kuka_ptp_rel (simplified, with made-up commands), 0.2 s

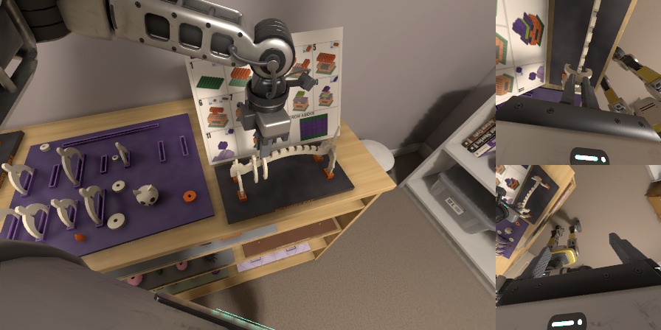R joints 168 40 -127 87 -37 115 -141, 316 -250 553, 0 0 -100, 0 -100 0, 110. L joints 99 27 -108 103 -85 75 17, 419 80 151, 0 0 -100, -83 -55 0, 13. Torso joints 482. Base. Head 17 53. Camera 111 21 506, 58 17 -80, 29 -96 0

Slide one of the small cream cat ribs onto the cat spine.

L: PTP_REL {A1 -1.09, A2 -0.25, A3 -0.62, A4 -0.36, A5 -1.09, A6 -0.92, A7 0.12}
L: GRIP(0.0)
